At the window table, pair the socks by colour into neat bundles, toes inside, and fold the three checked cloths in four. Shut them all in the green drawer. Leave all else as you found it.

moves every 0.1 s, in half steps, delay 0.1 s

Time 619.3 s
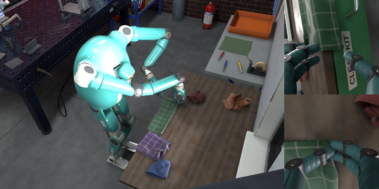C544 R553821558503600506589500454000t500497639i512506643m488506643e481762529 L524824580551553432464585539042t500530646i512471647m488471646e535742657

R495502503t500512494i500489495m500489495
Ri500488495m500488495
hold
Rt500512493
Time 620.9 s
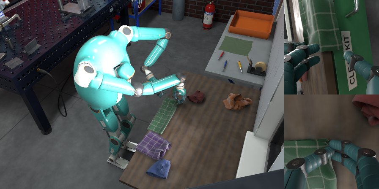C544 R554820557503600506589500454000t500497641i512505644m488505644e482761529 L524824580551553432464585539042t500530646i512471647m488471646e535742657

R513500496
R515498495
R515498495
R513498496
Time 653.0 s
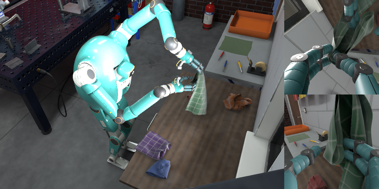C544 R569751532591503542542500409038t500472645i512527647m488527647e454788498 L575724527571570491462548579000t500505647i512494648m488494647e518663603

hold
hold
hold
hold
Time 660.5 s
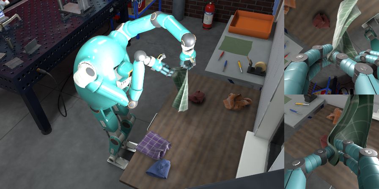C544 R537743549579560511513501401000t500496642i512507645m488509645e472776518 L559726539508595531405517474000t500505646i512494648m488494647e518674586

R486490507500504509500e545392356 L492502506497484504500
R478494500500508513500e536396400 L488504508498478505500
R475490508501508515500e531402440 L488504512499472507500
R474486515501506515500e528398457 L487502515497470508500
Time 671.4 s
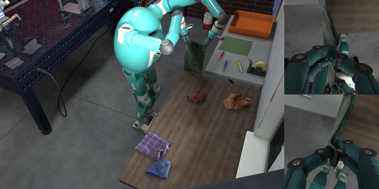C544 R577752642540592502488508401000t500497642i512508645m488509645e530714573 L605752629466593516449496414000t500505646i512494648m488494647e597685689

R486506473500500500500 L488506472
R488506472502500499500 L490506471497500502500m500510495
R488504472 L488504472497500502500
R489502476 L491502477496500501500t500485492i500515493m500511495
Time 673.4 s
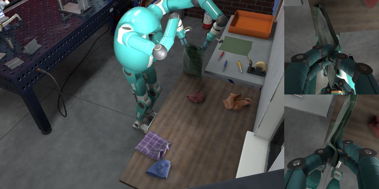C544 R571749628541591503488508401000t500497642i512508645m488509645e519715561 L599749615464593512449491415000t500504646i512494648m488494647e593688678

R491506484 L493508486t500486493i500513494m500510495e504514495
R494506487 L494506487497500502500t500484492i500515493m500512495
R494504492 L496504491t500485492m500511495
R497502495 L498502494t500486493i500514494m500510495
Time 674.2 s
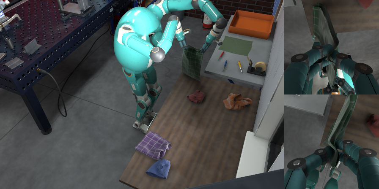C544 R569751624541591503488508401000t500497642i512508645m488509645e515716557 L598751612463592510449488415000t500504646i512494648m488494647e593691676

Lt500481489i500518491m500515493
Lt500478487i500520489m500517491
R498504497 L501504497t500476485i500522488m500519490
R497510492 L497510492t500474484i500523488m500520490
R494520487 L494520487497498499500
R490526482 L492526481t500475485
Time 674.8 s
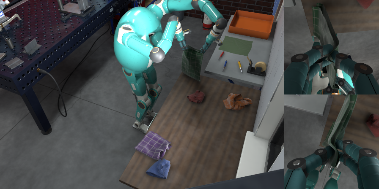C544 R569752624540591503488508401000t500497642i512508645m488509645e515717557 L597752611463592510449488415000t500504646i512494648m488494647e593692675

R489530481 L491530480498500501500t500481489i500518491m500515493
R491532480 L491532480498500501500t500487493i500513494m500510495
R491532480 L492532481
R489532481 L491532480497500499500
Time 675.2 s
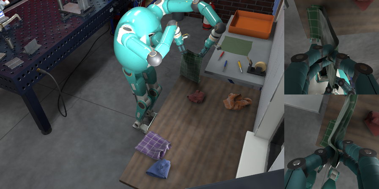C544 R567758620541591503488508401000t500497642i512508645m488509645e510722553 L595758607462592508449487415000t500504646i512494648m488494647e592696672

R489530481e473512485 L491532480
R489532481 L491532480497500502500
R491530480 L491530480
R491532480 L491532480e496532483
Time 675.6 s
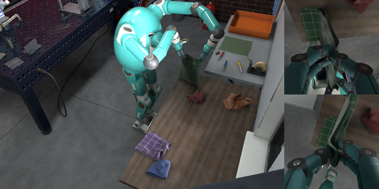C544 R565765615541591503488508401000t500497642i512508645m488509645e505725550 L593765603462592507449485415000t500505646i512494648m488494647e591701669

R490528478 L492528478497500499500e493530483
R488530479 L491532480
R488528479 L490528478497500499500
R489532481 L489534481
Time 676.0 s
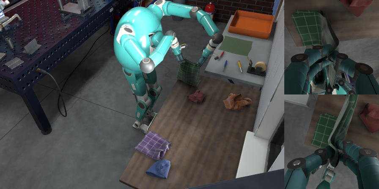C544 R563771610541591503488508401000t500497642i512508645m488509645e499729547 L591771598461592505449484415000t500505646i512494648m488494647e589707665

R490530478 L491530480
R490530478 L492530478497500499500
R490530478 L490530478
R491530480 L490530478498500501500
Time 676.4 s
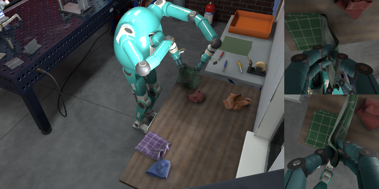C544 R561778606540591503488508401000t500497642i512508645m488509645e492733545 L589778594461592505449483415000t500505646i512494648m488494647e585713660

R490526482 L492526481498500501500
R493520486 L494520487
R495510493 L497510492
hold
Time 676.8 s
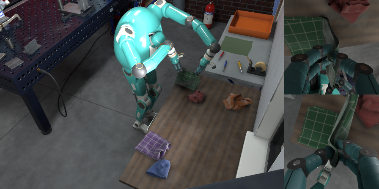C544 R559784602541591503488509401000t500497642i512508645m488509645e487736544 L587784590461592504449482416000t500505646i512494648m488494647e580719655

hold
R500500500
hold
hold
R503504508498500501500 L505506507497500499500
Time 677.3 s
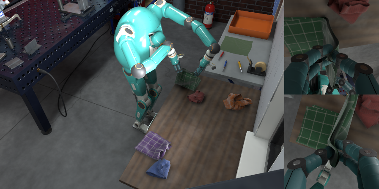C544 R559784602541591503488508401000t500497642i512508645m488509645e486736543 L587784589461592504449482416000t500505646i512494648m488494647e579720654

R506510515494500502500 L507512514496500501500
R511516526491500504500 L511516524493500505500t500485492i500514493m500511495
R513520533489500505500 L513520530492498506500t500483491i500516492m500513494
R514522534489500505500 L515522533491498504500t500480489i500518491m500515493e551490553
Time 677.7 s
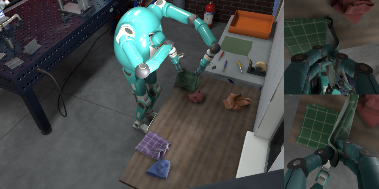C544 R560787606539592499488503401000t500497642i512508645m488509645e492738546 L589787593459591500450478416000t500505646i512494648m488494647e586719660

R514522534489500505500 L515524536491500504500t500478488i500520490m500517492e545494552
R512522535489500505500 L515522536491500504500t500476486i500522489m500518491e538500549
R514522534489500505500 L515524533491500504500t500474484i500523487m500520489e534506547
R513524533489500505500 L514524531489500505500t500479488i500519490m500516492e529510543
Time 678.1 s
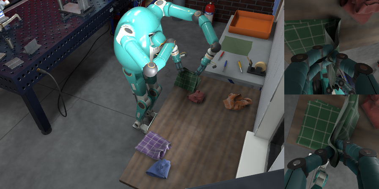C544 R563792613535593491488495401000t500497642i512508645m488509645e504741553 L591792600457590494451471418000t500504646i512494648m488494647e595718671

R510526529487500506500 L512528528489500505500i500520490e526514538
R511524526486500505500 L513524525491500504500t500481489i500518491m500515493
R509528528489500505500 L513528525492500506500t500479488i500520490m500516492
R511526526489500505500e540506538 L513526525491500504500t500480489i500519491
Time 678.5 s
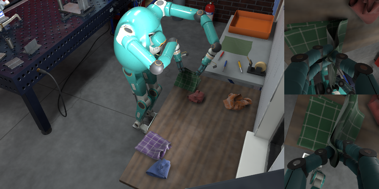C544 R565798619531593482489485402000t500497642i512508645m488509645e514744561 L594798607453588488452463421000t500504646i512494648m488494647e601720680

R511526526489500505500 L513526525491500504500t500479488i500520490
R509526528489500505500 L513528525491500504500t500477486i500521489m500518491
R511526526487500506500 L511528524491500504500t500478487m500517491
R510524525489500505500 L510524522491500504500t500477486m500518491
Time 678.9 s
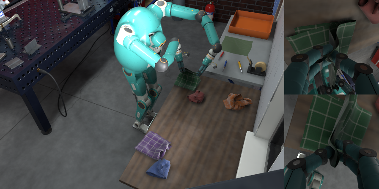C544 R568804624527593474489476404000t500497642i512508645m488509645e522746570 L596804612450585482453456424000t500504646i512494648m488494647e604725688

R508524522491500504500 L511524519492498503500t500475484i500523487m500520489
R505522518491500504500 L509520516492498503500
R506518515493500505500 L506518513492500503500m500520490
R505516514493500505500 L506518513495500503500i500523488
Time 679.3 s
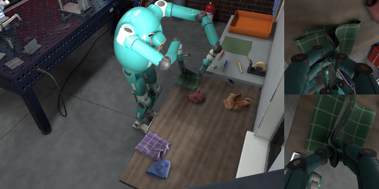C544 R569809629524591466490468406000t500497642i512508646m488509645e528748578 L598809616448582476455450426000t500504646i512495648m488494647e606729694

R503518512493500505500 L508518512495500503500
R503518512494500502500 L507516510494500502500
R503518512494500502500 L507516510494500502500
R505516514495500503500 L506518513494500502500
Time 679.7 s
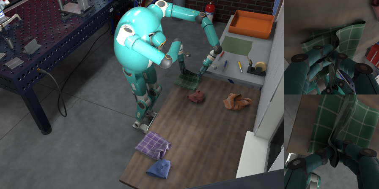C544 R570812631522590462491463408000t500497642i512508646m488509645e530750584 L599812619447580473455446429000t500504646i512495648m488494647e607733697

R505516514495500503500 L506518513494500502500
R502514511495498503500 L506514508494500502500
R500510507497498502500e509498516 L503510505497500502500
R501506504498500501500
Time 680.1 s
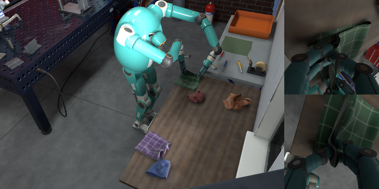C544 R571815633520588458492459409000t500497642i512508646m488509645e532752589 L600816621445578470456442431000t500504646i512495648m488494647e607736700

hold
L502500499
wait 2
R499500503 L503502501
R501502504 L502504503
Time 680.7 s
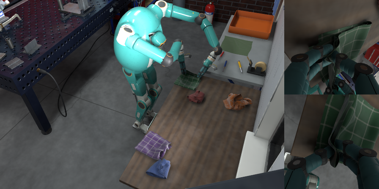C544 R572816634520588457492458410000t500497642i512508646m488509645e533751590 L600816621445578470456442431000t500504646i512495648m488494647e607737701

R503504508 L503504505502498499500
R502504511m500484493 L505504507503500498500t500475485
R501500509t500510495i500489495m500488495 L505502507505500497500t500482489i500516491m500514493
R502498506503500501500t500498500i500499499m500498499 L503500505507500495500t500494496i500507496m500506497
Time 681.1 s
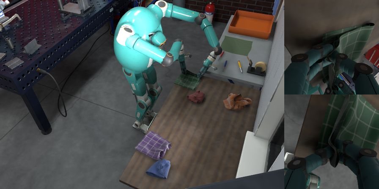C544 R572817635520588457492458410000t500497642i512508646m488509645e533752592 L600817623445579471456444430000t500504646i512495648m488494647e607737701

R501498504504500499500t500489503i500505501m500505501 L504498502508500497500t500510499i500492498m500493499e500484490
R501500504503500498500t500488503i500506501 L501496502506500498500t500504500i500498499m500499500e500484490
R501498504503500498500t500485503i500510501m500510501 L499496503505500497500t500513500i500490499m500490500
R501496504t500493501i500505500m500505500 L501496504507500495500t500505500i500495500m500495500
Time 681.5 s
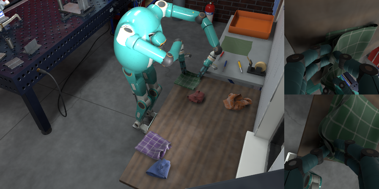C544 R572816636521589459491460409008t500487645i512512646m488512646e533752592 L601817624447581475455448427002t500510645i512491647m488491646e607734700

R502496506506500498500t500495500i500504500m500505500 L500496507513500494500t500508500i500491500m500491500
R502494511509500496500t500499500m500502500 L500492510517500493500i500495500
R503492512513500494500 L500488510523500491500
R502490513514500493500 L499484513526500489500
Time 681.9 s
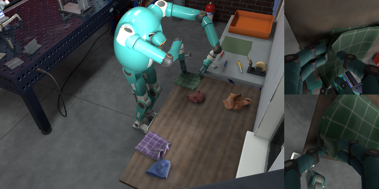C544 R573815638523591464491465407020t500481645i512517647m488518646e533752591 L601815626451586483453458422018t500518645i512483646m488483647e607731698

R502484513516500491500 L499480513525500487500
R498478511516500491500t500499500i500501500m500501500 L501476512522500490500t500501500i500499500m500499500
R493468507520500491500 L499468506518500490500
R489460505522500490500i500502500m500502500e482490459 L497462502514502493500t500502500i500498500m500499500
